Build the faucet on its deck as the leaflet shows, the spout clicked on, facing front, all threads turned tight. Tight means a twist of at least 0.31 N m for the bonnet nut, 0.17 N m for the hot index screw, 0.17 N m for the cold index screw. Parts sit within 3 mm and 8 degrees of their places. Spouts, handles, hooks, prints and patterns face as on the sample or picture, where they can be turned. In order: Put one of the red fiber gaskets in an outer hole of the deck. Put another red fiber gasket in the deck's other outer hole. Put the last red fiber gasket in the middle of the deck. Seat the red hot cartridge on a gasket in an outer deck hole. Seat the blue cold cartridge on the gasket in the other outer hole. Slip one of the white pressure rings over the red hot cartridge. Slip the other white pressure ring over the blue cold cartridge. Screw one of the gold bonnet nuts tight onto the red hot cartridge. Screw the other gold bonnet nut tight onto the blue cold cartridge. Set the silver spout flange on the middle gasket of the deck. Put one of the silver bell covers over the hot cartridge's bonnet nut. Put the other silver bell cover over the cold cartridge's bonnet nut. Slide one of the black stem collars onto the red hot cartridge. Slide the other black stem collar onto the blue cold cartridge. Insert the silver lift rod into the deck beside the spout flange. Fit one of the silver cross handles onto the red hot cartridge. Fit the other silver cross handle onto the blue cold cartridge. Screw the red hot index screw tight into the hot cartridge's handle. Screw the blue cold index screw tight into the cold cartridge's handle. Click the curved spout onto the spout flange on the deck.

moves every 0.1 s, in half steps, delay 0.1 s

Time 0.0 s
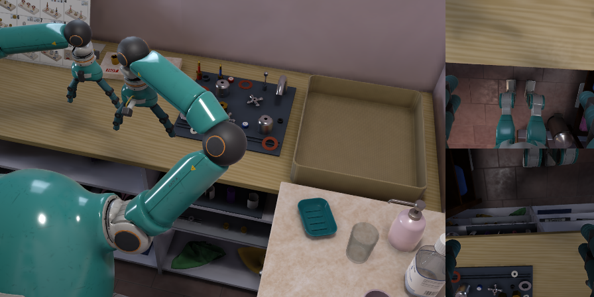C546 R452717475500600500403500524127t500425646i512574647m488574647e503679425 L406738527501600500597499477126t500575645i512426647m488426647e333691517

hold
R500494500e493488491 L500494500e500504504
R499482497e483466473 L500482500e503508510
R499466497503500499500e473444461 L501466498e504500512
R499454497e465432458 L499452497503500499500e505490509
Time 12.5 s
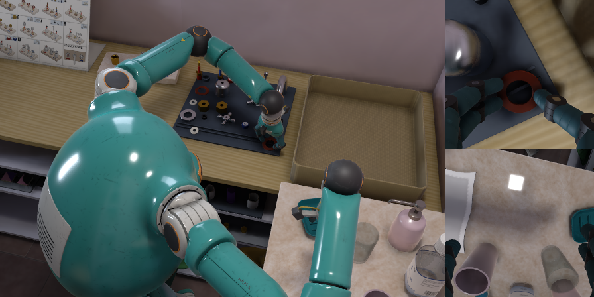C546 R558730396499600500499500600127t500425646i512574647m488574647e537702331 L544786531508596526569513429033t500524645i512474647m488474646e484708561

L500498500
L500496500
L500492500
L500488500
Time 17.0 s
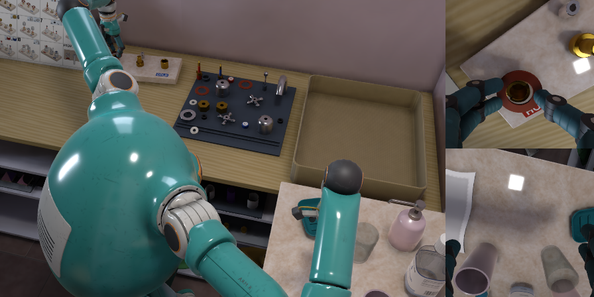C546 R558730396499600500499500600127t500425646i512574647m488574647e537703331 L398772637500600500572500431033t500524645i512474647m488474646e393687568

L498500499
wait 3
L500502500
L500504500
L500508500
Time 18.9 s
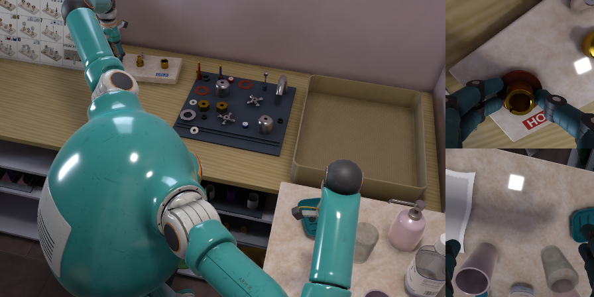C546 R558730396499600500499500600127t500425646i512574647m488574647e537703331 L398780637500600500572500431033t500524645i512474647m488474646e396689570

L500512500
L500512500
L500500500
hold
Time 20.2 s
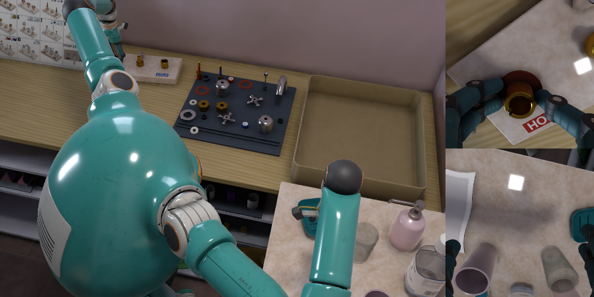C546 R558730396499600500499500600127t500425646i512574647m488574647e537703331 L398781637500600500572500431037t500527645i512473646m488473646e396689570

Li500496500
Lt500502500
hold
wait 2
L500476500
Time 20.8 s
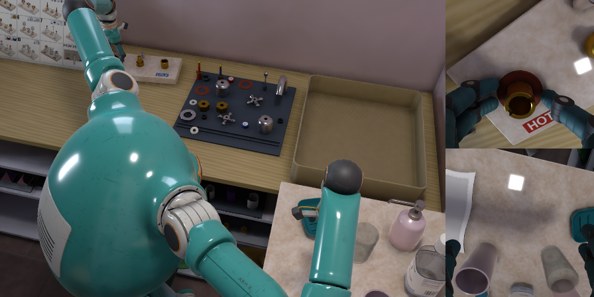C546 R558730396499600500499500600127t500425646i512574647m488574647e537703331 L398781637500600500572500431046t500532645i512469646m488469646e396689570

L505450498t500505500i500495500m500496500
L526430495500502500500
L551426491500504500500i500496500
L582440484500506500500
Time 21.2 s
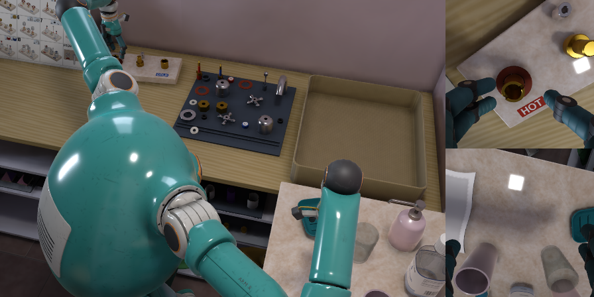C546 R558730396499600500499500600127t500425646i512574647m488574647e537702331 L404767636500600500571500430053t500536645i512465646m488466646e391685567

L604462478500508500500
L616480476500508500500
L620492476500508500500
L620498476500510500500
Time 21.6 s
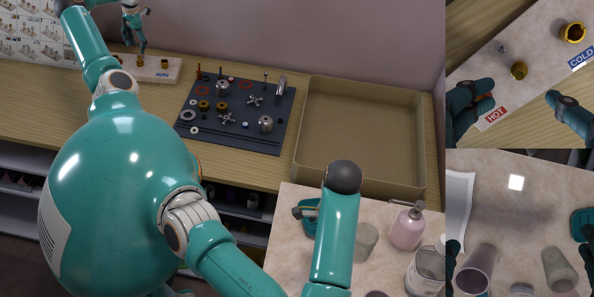C546 R558730396499600500499500600127t500425646i512574647m488574647e537702331 L428762631500600500567500426054t500536645i512465646m488465646e393685568

L620500476500510500500
L620500476500510500500
L620500476498510499500
L620500476498510499500
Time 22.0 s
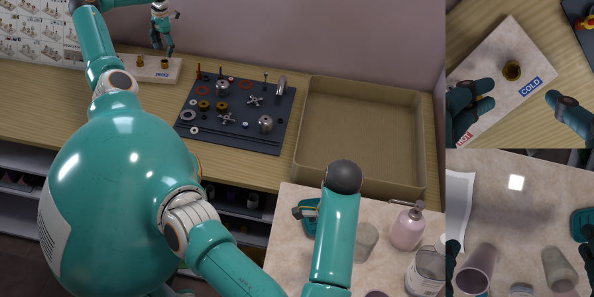C546 R558730396499600500499500600127t500425646i512574647m488574647e537702331 L454762626500600500561500421054t500537645i512465646m488465646e404688573

L620500476500510500500
L620500476500510500500e576512520
L618500475501510498500e583510519
L620498476501510498500e587514514
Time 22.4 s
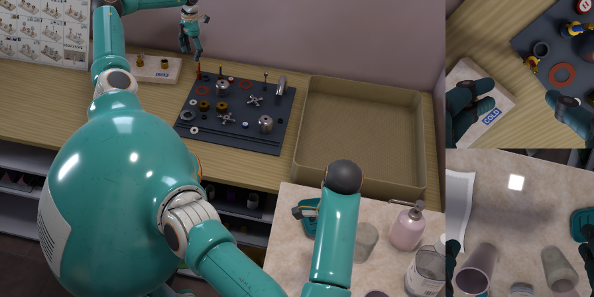C546 R558730396499600500499500600127t500425646i512574647m488574647e537702331 L480762621500600500555500417054t500537645i512465646m488465646e421691578

L618502475500510500500e596516509
L620506476500510500500
L618512477502510501500
L613530477502508501500
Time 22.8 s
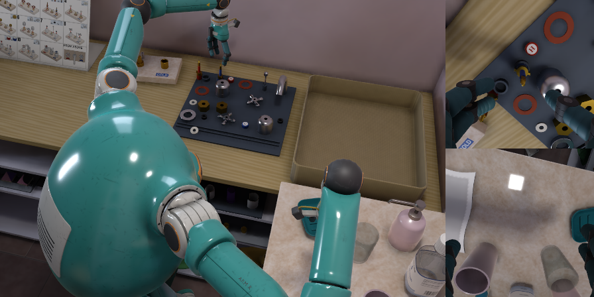C546 R558730396499600500499500600127t500425646i512574647m488574647e537702331 L506763615499600500549500413054t500537645i512465646m488465646e443695579

L606546479501508498500
L580566483501508498500
L555576488500508500500
L528570494500506500500
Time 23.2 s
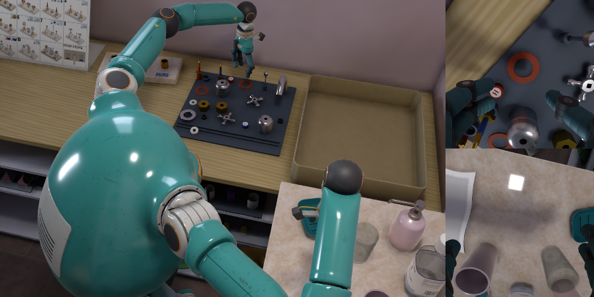C546 R558730396499600500499500600127t500425646i512574647m488574647e537702331 L524776612499600500543500410054t500537645i512465646m488465646e462705575

L510552497501506498500
L502528501
hold
hold
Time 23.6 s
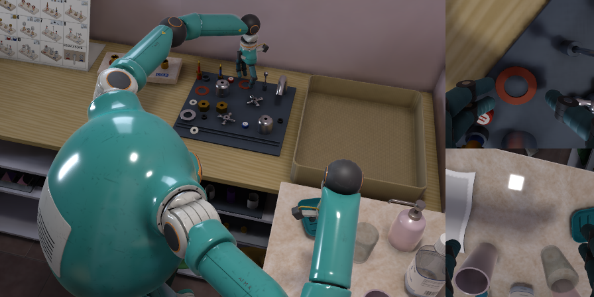C546 R558730396499600500499500600127t500425646i512574647m488574647e537702331 L526784611500600500541500409054t500537645i512465646m488465646e464709574

hold
L495510502
L493518506
L494516504
hold
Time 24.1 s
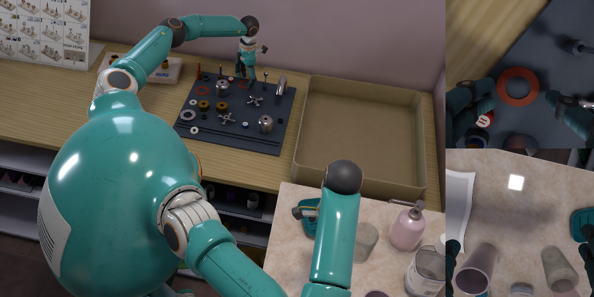C546 R558730396499600500499500600127t500425646i512574647m488574647e537702331 L525786612500600500541500409054t500537645i512465646m488465646e463710574

hold
hold
L502500501
L503504499
L503506499
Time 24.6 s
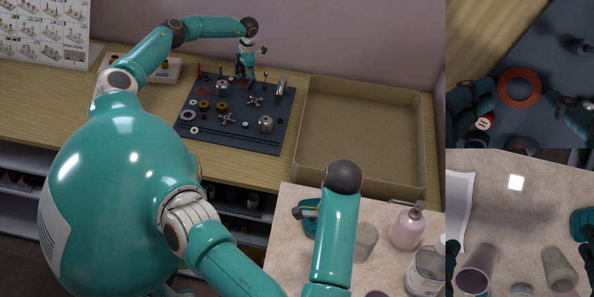C546 R558730396499600500499500600127t500425646i512574647m488574647e537702331 L525786612500600500541500409054t500537645i512465646m488465646e464711574

L501508498
L500508500
L500508500
L500500500
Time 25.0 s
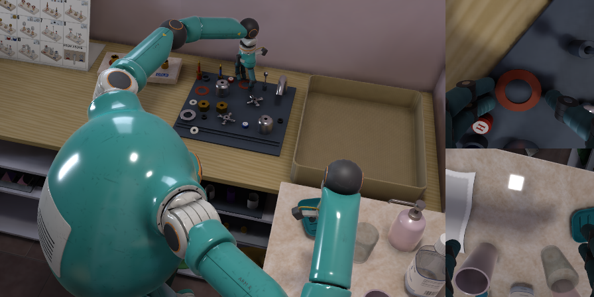C546 R558730396499600500499500600127t500425646i512574647m488574647e537702331 L525788612500600500541500409054t500537645i512465646m488466646e464711574

Lm500499501
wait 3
Lm500499500
Lt500496500i500504500m500504500
Li500505500m500505500
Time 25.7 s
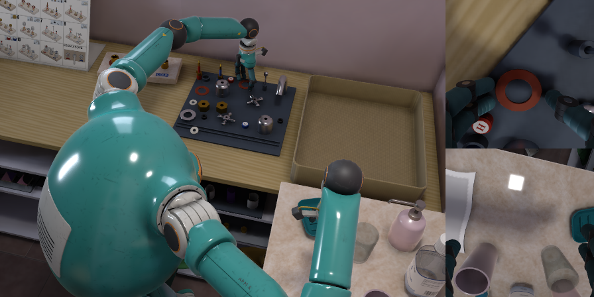C546 R558730396499600500499500600127t500425646i512574647m488574647e537702331 L525787612500600500541500409054t500536645i512465646m488466647e464711574

Lt500495500
Lt500496500i500505500m500505500
Lt500496500i500505500m500505500
Lt500496500i500505500m500505500
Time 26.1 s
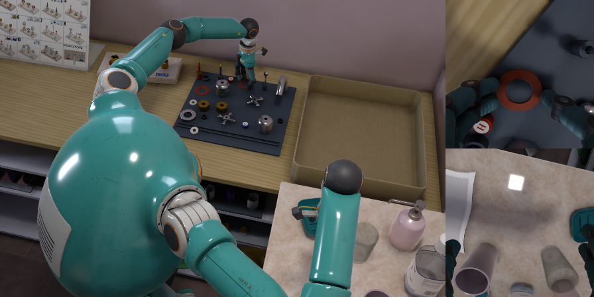C546 R558730396499600500499500600127t500425646i512574647m488574647e537702331 L525787612500600500541500409043t500531645i512471646m488469647e464711574

Lt500496500i500505500m500505500
Lt500496500i500505500m500505500
Lt500496500i500505500m500505500
Lt500496500i500505500m500506500
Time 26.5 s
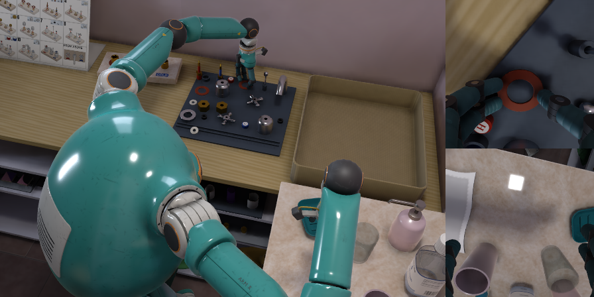C546 R558730396499600500499500600127t500425646i512574647m488574647e537702331 L525787612500600500541500409034t500526645i512475647m488475647e464711574

Lt500496500i500505500m500506500
Lt500501500i500505500m500506500
Lt500499499i500502499m500502499
Lt500495499i500504499m500504499
Lt500490498i500505498m500506498
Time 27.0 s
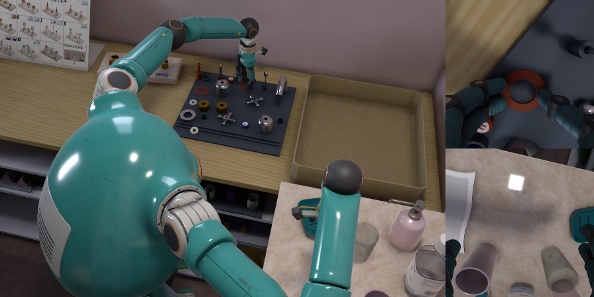C546 R558730396499600500499500600127t500425646i512574647m488574647e537702331 L525787612500600500541500409033t500527645i512477647m488477647e464711574

Lt500489497i500506498
Lm500507498
hold
hold
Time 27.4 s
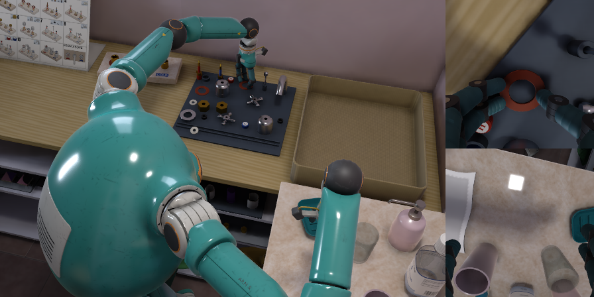C546 R558730396499600500499500600127t500425646i512574647m488574647e537702331 L525787612500600500541500409033t500527646i512477646m488477647e464711574

L500500500
L500496500
L500492500
L499488502
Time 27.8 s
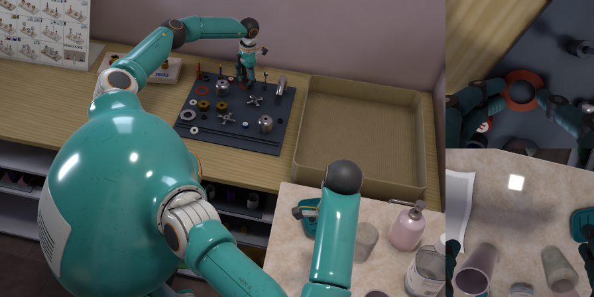C546 R558730396499600500499500600127t500425646i512574647m488574647e537702331 L525786612500600500541500409033t500526645i512477646m488477647e464711574

L499478502
L496464500
L486440503
L473420508500502500500
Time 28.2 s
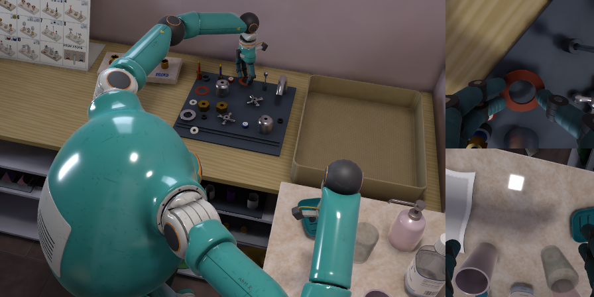C546 R558730396499600500499500600127t500425646i512574647m488574647e537702331 L524778612500600500541500409033t500526645i512477646m488477647e461706575

L449412514
L428420518
L409436521
L400452524497502501500
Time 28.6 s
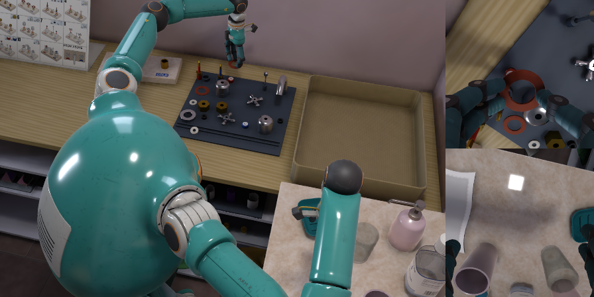C546 R558730396499600500499500600127t500425646i512574647m488574647e537702331 L509761616500600501540500408033t500526645i512477646m488477647e445696579

L394466528
L391478529500502500500
L387488527500502500500
L388494525
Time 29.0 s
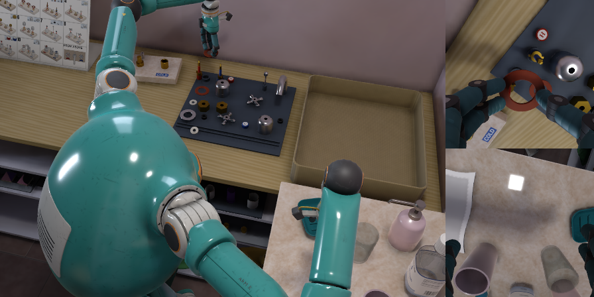C546 R558730396499600500499500600127t500425646i512574647m488574647e537702331 L486756622500600500539500408033t500526645i512477646m488477647e425692579

L390498526499502502500
L389504528
L389514528500502500500
L394524526
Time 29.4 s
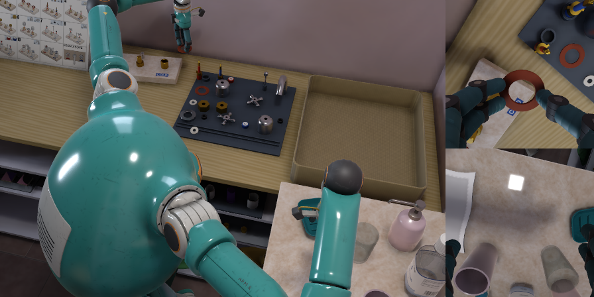C546 R558730396499600500499500600127t500425646i512574647m488574647e537702331 L461757627500600500537500407032t500526645i512477646m488477647e409689575

L414542521500502500500
L436558515
L464558509
L488546504500502500500
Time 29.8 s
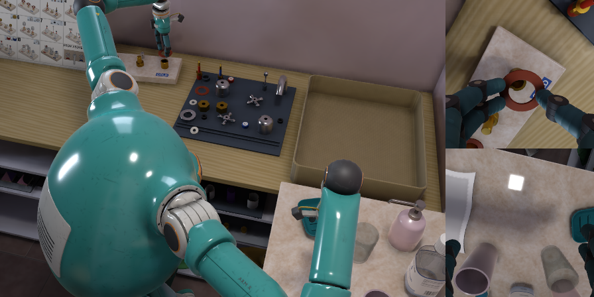C546 R558730396499600500499500600127t500425646i512574647m488574647e537702331 L447767631500600500537500407032t500526645i512477646m488477647e403689573

L497526501
hold
hold
hold
L503508503
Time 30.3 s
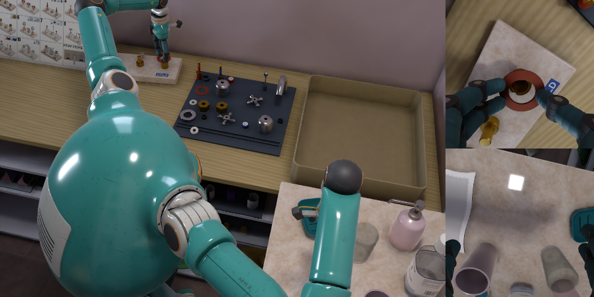C546 R558730396499600500499500600127t500425646i512574647m488574647e537702331 L446770631500600500536500407032t500526645i512477646m488477647e404690574

L504514506
L503512503
hold
hold
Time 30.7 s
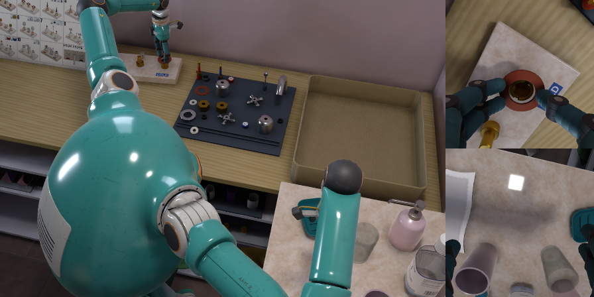C546 R558730396499600500499500600127t500425646i512574647m488574647e537702331 L447772632500600500536500407032t500526645i512477646m488477647e405691575

hold
L502502501
L500506500
L500510500
L500510500
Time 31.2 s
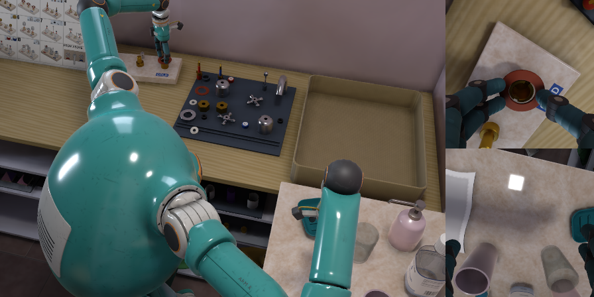C546 R558730396499600500499500600127t500425646i512574647m488574647e537702331 L447774632500600500536500407032t500526645i512477646m488477647e405691575

L500510500
L500512500
L500500500
hold
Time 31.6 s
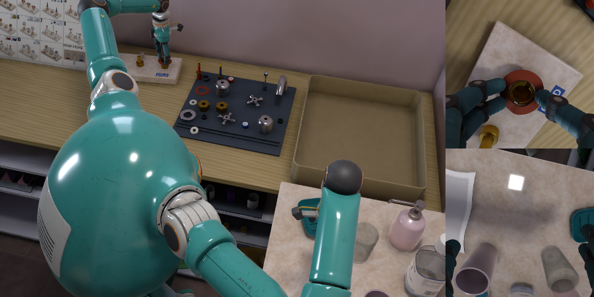C546 R558730396499600500499500600127t500425646i512574647m488574647e537702331 L447774632500600501536501407032t500526645i512477646m488477647e406691575

hold
hold
hold
hold
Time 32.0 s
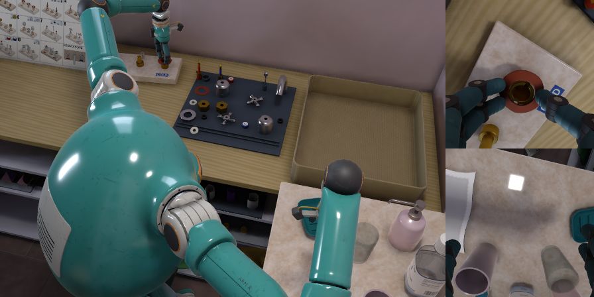C546 R558730396499600500499500600127t500425646i512574647m488574647e537702331 L447774632500600500536500407032t500526645i512477646m488477647e406691575

L500496500
L500492500
hold
hold
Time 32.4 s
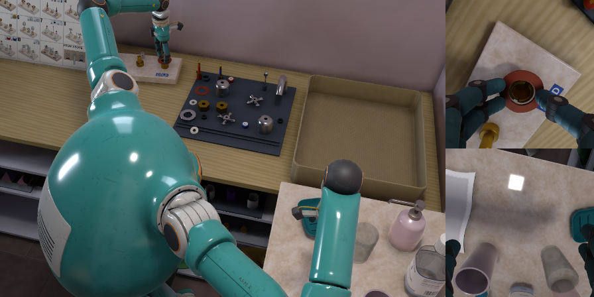C546 R558730396499600500499500600127t500425646i512574647m488574647e537702331 L447773632500600500536500407032t500526645i512477646m488477647e405691575

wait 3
L502502501
L502506501
L500510500
L498512499
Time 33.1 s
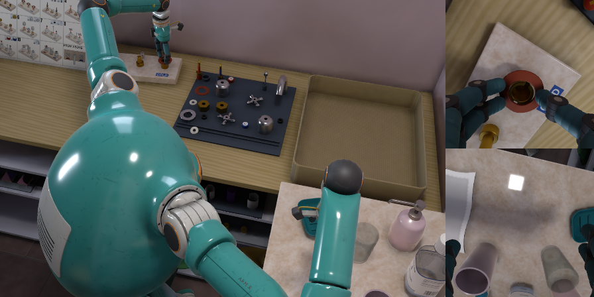C546 R558730396499600500499500600127t500425646i512574647m488574647e537702331 L447774632500600500536500407032t500525645i512477646m488477647e406691575

L498512499
L500498500
hold
hold
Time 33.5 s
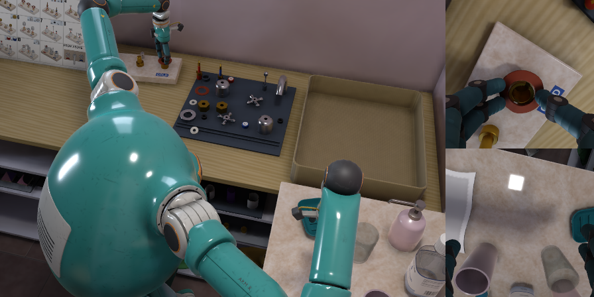C546 R558730396499600500499500600127t500425646i512574647m488574647e537702331 L447774632500600501536501407032t500525645i512477646m488477647e406691575

hold
hold
hold
L500498500
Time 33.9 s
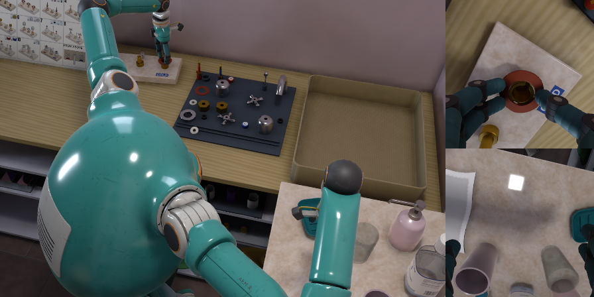C546 R558730396499600500499500600127t500425646i512574647m488574647e537702331 L447774632500600500536500407032t500525645i512476646m488477647e406691575

L498494499
L500494500
hold
hold
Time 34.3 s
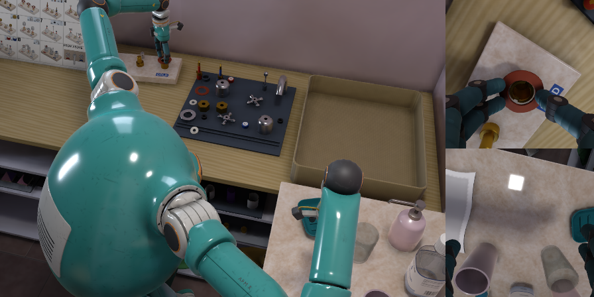C546 R558730396499600500499500600127t500425646i512574647m488574647e537702331 L447773632500600500536500407032t500525645i512476646m488477647e406691575

L500500500
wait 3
L499504502
L499510502
L500512500
L500512500
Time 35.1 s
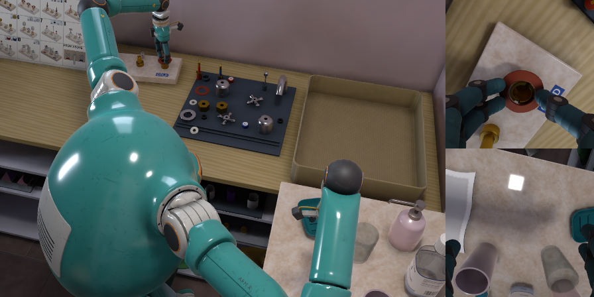C546 R558730396499600500499500600127t500425646i512574647m488574647e537702331 L447774632500600500536500407032t500525645i512477646m488477647e406691575

L500500500
hold
hold
hold
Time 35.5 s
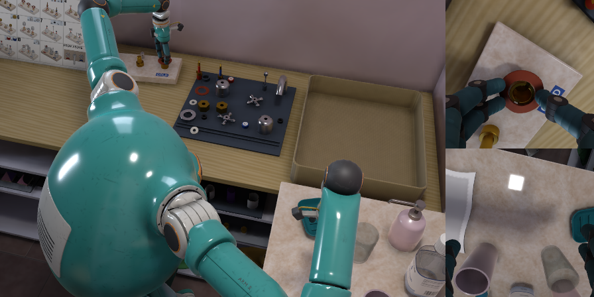C546 R558730396499600500499500600127t500425646i512574647m488574647e537702331 L447774632500600500536500407032t500525645i512477646m488477647e406691575

hold
hold
L500496500
L500494500
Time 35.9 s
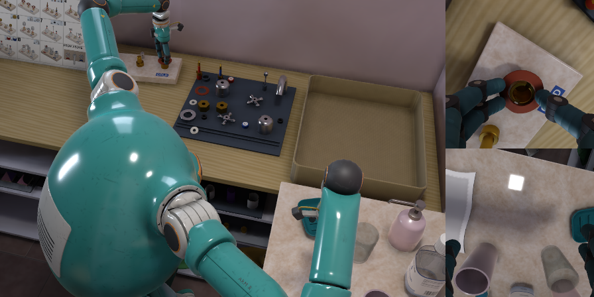C546 R558730396499600500499500600127t500425646i512574647m488574647e537702331 L447774632500600500536500407032t500525645i512476646m488477647e406691575

L500494500
hold
hold
hold
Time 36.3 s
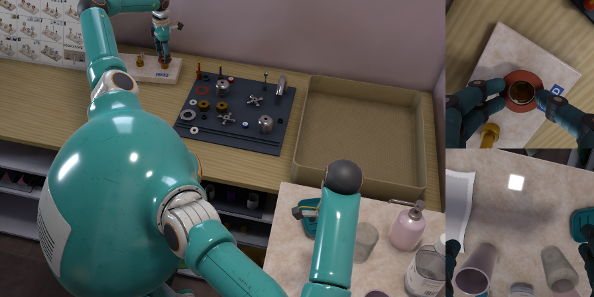C546 R558730396499600500499500600127t500425646i512574647m488574647e537702331 L447773632500600500536500407032t500525645i512476646m488477647e406691575

hold
L501500498
L499504497
L498508499
L500510500
L500510500
